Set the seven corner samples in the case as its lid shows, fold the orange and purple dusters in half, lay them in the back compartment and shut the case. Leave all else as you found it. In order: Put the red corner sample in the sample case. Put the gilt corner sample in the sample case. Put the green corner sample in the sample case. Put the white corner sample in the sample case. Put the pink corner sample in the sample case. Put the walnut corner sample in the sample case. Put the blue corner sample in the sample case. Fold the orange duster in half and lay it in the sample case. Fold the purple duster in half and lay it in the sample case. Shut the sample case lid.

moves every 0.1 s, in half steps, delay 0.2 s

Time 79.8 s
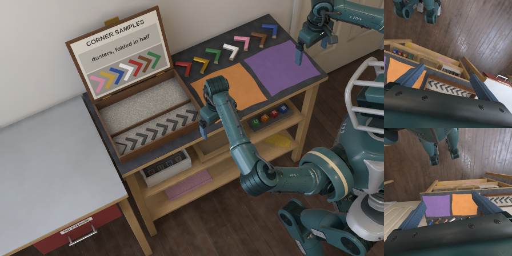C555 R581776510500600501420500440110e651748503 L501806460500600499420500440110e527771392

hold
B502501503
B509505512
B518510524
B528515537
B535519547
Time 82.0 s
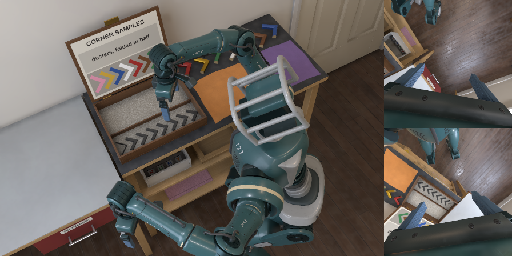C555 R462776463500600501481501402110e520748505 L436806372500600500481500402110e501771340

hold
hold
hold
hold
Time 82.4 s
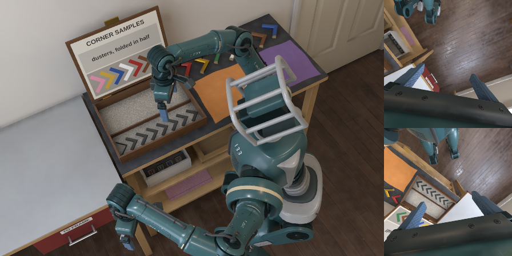C555 R462776462500600501481501402110e517748504 L436806371500600500482500402110e501771339

hold
R496504496496502500500
R491508491490506499500
R487514485484510499500
R485516481480514499500
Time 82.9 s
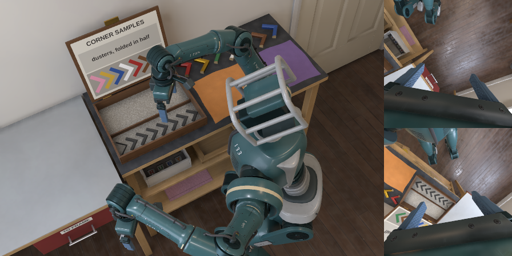C555 R461776462500600500481500402110e517748504 L436806371500600500482500402110e501771339

R482520475474518496500e482508531
R480520471468522494500e475512538
R476520466463526491500e475516542
R477516460459532487500e475518546
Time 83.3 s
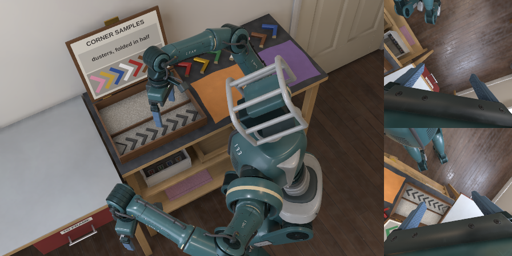C555 R457780457501598483469484406110e515749508 L436806371500600500482500402110e501771339

R477512456453536483500e472522552
R475506456450542476500e472526558
R473498458446546470500e474530560
R473490460443550462500e473536564
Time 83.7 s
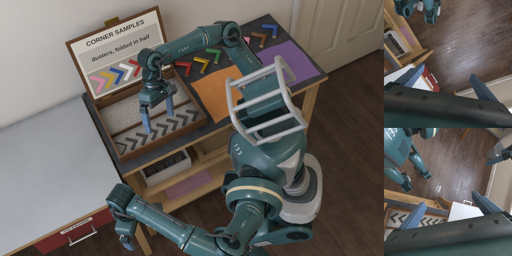C555 R453783448503588453446462425110e509753518 L436806371500600500482500402110e501771339

R468482468437554453500e475542568
R463472479436556445500e477548571
R459466491434558437500e479552571
R452462505433558429500e483558573
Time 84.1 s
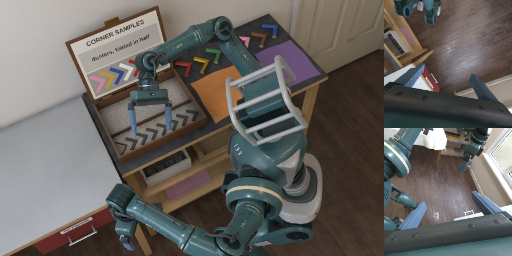C555 R447781441501560420413460470110e503760530 L436806371500600500482500402110e501771339

R444462522431556421500e487562571
R439466544428556415500e493568572
R433476561426554411500e499570570
R430488579426550411500e505572567
